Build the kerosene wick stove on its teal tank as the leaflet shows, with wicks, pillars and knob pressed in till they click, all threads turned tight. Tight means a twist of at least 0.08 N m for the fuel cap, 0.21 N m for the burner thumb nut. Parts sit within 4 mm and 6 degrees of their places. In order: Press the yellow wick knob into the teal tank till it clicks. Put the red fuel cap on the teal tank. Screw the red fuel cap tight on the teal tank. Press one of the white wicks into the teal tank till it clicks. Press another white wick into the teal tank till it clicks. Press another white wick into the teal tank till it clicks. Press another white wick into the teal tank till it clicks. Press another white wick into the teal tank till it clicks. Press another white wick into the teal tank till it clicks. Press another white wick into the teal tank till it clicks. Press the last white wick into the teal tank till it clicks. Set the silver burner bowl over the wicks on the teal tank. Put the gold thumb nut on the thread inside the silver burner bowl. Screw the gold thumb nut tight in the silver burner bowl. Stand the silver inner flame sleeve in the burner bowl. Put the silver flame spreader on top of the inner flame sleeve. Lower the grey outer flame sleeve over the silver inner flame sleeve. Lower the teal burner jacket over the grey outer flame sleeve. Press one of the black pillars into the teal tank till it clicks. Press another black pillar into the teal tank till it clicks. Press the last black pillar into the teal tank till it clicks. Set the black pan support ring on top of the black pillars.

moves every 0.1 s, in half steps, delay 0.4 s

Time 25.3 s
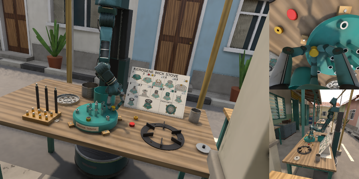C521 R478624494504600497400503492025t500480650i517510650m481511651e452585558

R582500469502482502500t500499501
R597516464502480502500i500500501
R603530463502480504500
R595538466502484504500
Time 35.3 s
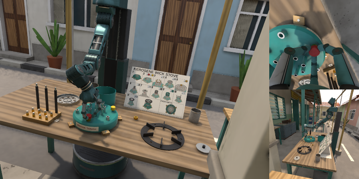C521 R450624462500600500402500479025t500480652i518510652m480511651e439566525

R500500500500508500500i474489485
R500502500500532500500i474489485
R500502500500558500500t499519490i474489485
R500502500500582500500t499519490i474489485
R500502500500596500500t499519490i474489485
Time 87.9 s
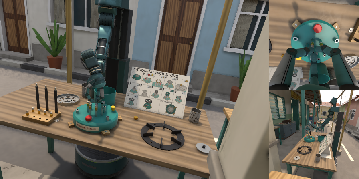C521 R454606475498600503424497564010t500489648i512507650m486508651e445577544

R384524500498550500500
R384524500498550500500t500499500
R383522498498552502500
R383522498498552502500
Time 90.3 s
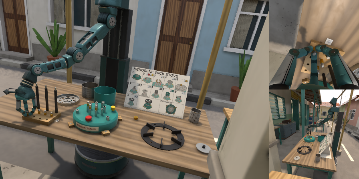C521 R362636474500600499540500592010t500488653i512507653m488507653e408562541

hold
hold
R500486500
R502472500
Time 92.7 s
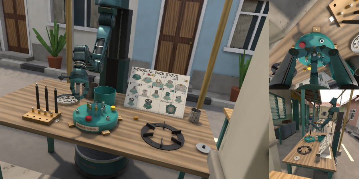C521 R437602472500600500486500599005t500490650i510506651m490506651e441577545

R558534517502486500500
R531558509500492500500
R510560503t500538466i455475442
R502542502500498498500
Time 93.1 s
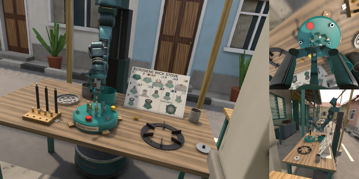C521 R458597478500600500467500594005t500490650i510506651m490506651e449579547

R500520500
hold
hold
hold
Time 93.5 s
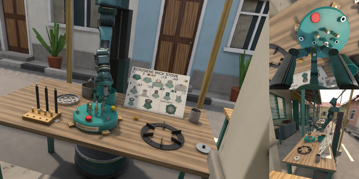C521 R464607480500600500462500593005t500490650i510506651m490506651e452582553

hold
R498500500
hold
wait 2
R500508498502500504500
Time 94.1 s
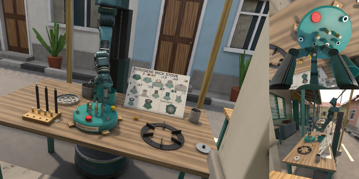C521 R464608480500600500462500592005t500490650i510506651m490506651e452583554

R500516498504500506500
R500524498
R500526500
R500524502
R500520500
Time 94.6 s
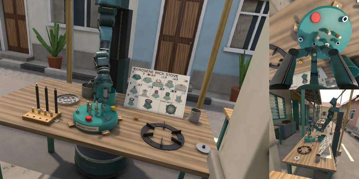C521 R464609480500600500462499592005t500490650i510506651m490506651e452583554

R498516500
hold
hold
hold
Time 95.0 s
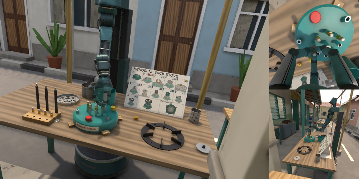C521 R464613480498600502462497592005t500490650i510506651m490506651e452583554

R500510500
R500520500
R500526500t500538467m545475444
R498524500
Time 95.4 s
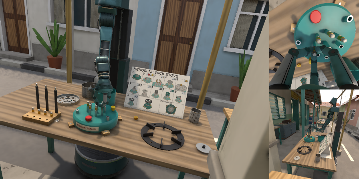C521 R464615480498600502462497592005t500490650i510506651m490506651e452584555

R498526500
R498530500
Rt500538466i456474444m544474445
hold
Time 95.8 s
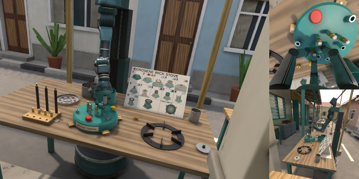C521 R464618480498600501462498592005t500490650i510506651m490506651e452584556

hold
R498514500t500522486i471483477m528484478
R498502500t500500501i499500500m501500500
R498500498t500499500i501500500m499500500
hold
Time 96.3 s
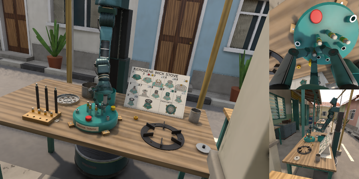C521 R464618480498600500462499592005t500490650i510506651m490506650e452584556

Rt500499499i500500499m500500499
Rt500498499i501500499m500500499
hold
hold
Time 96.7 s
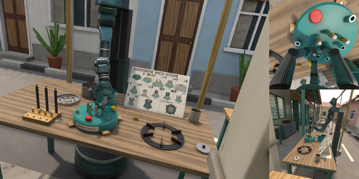C521 R464618480498600502462498592008t500488651i511506652m489507651e452584556

R500488500
R500474500i501501500
R500454500
R498442496500502500500t500500501
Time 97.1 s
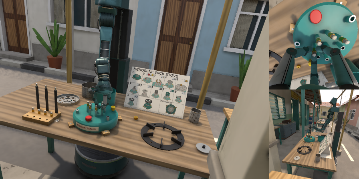C521 R464618480498600502462497592012t500486650i512507651m487508651e452584556

R486444479502504500500t500497502i503501501m498501501
R473462462502508500500t500496502m497502502
R453488442504514502500i503502501
R434510433504518502500t500498501i502501501
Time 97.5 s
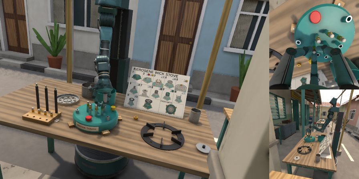C521 R464613480498600502462497592013t500486650i513507651m487508651e452583554

R413522445504522502500t500498500
R397528466504526502500t500499500
R387530489504528502500t500499500
R386530503504528500500
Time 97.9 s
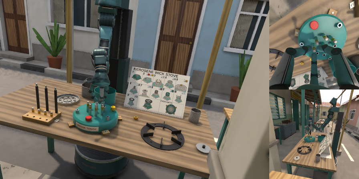C521 R459605473498600503467496594018t500483652i515509651m485509652e451578546

R387532515506528500500
R387530519506528501500
R389530521506528501500
R390530523504528500500
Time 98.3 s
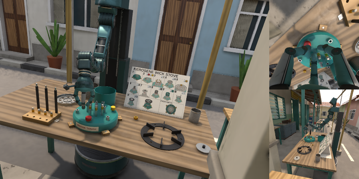C521 R439610465498600508484492598021t500481652i516509652m484509653e443574540

R392530525504526500500
R398530527504524500500
R424538528504518502500
R454548530502512502500
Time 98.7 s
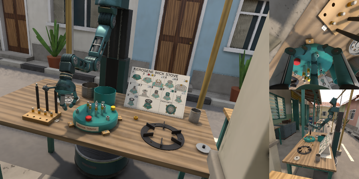C521 R416617469500599512504488599021t500481652i516509652m484509653e434573541

R482554522
R495554512500502500500t500502500i498499500m503499500
R500546502t500504500i496498500m504497500
R502534500t500504500m505497500
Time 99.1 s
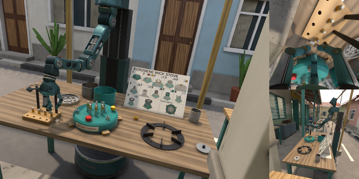C521 R396623474503599515521485597021t500481652i516509652m484509653e425572542

R502518500t500504500i496498500m505497500
Rt500504500i496498500m505497500
Rt500504500i500500501m501499499
R500502500t500507497i489494494m512493493
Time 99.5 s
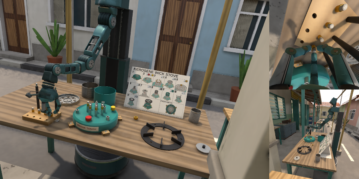C521 R394634477504599516523484596017t500483652i515509652m486508653e424573545

Rt500524484i468481473m532481472
Rt500537469i455474449m544474449
Rt500539464i454473441m545474441
Rm544475443
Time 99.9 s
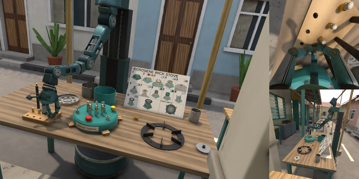C521 R394636477503599515523484596010t500487653i513507653m489506654e425574545

Rt500537467
Ri453473440m544475444
hold
R498498498
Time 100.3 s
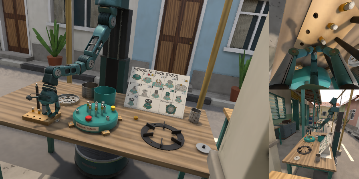C521 R394636477504599515523484596005t500490650i512507652m493504651e425574545

hold
hold
hold
R498488500
R498474500
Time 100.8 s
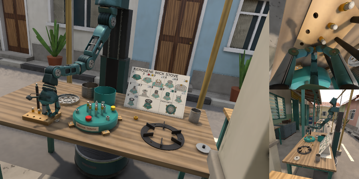C521 R394636477504599515523484596004t500490650i512507652m493504651e424574545

R500460496m544476445
R505452490500498500500
R525444482500490500500
R550438480500480500500
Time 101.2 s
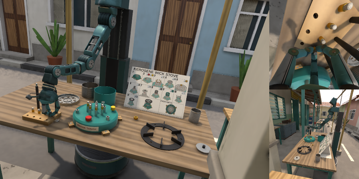C521 R394635477504599515523484596004t500490650i512507652m493504651e424573545

R579440483500472500500
R598442492498466500500t501537468i453473439m544476445
R607444503498462500500t501537468m544476446
R604442515498462500500t501537468m544476446
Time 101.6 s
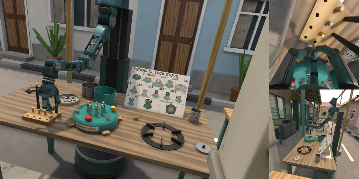C521 R396624475503599515519485597004t500490650i512507652m493504651e425573543

R599442530500462498500t501537468m544476446
R592442545500464498500t501537468m544476446
R587444559500466498500t501537468m544477446
R580448566498468498500t501537468m544477446
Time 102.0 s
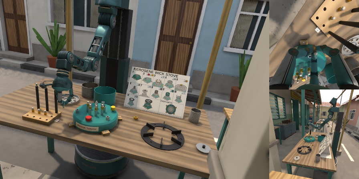C521 R416612474498599513495486599004t500490650i512507652m493504651e432574543

R570464564500472498500t501537468m544477446
R557490555502476498500t501537468i453473438m544477446
R537526537502482498500t501537468m544477446
R520554518500488498500t501537468m544477446
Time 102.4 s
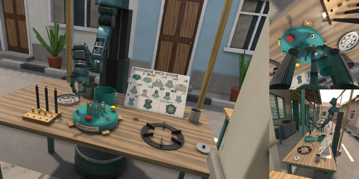C521 R432602481496599512473488596004t500490650i512507652m493504651e440578546

R507558507t501537468m544477446
R500542502t501537468m544477446
R498520500t501537468i453473437m544477446
Rt501537468m544477447
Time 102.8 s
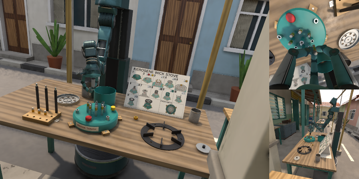C521 R445601493494599510456489589004t500490650i512507652m493504651e444582553

Rt501536468m544477447
Rt501536468m544477447
Rt501536468m544477447
Rt501537468m544477447
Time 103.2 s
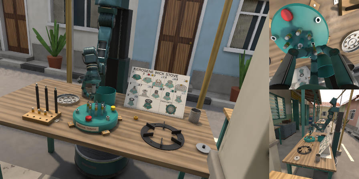C521 R445608493495599509455489588004t500490650i512507652m493504651e445585558

Rt501536468i453473436m544477447
Rt501536469m544478448
Rt501536469m544478448
Rt501536469m544478448
R502502500t501536469m544478448
R504508502500500504500t501536469i453473435m544478448
R506516503501500508500t501536469m544478448
R506522501t501536469m544478449
R504524500t501536469i453473436m544478449
R500524500t501536469m544478449
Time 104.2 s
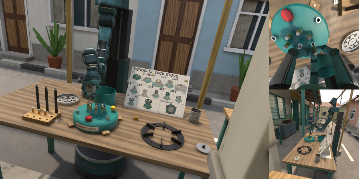C521 R445608493495599509455489588004t500490650i512507651m493504651e445585558

R500520502t502536469m544478449
R500514500t502536469m544478449
Rt502536469m544478449
Rt502536469m544478449
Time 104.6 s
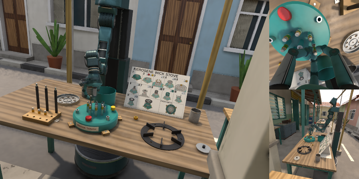C521 R446613494491599510455487588004t500490650i512507651m493504651e446586560

Rt502536469m544478449
R500500500t502536469m544478449
R500508500t502536469m544478449
R500518500t502536470m544478450
